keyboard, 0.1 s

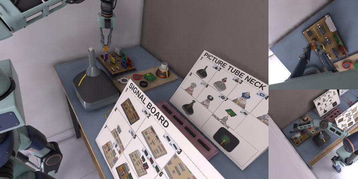R -147 488 1007, -9 99 11, 97 6 24, 20. Base. Camera 624, 4 64 76, 100 -6 0

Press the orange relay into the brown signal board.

> a8 f11 w10 q5 l1 x10
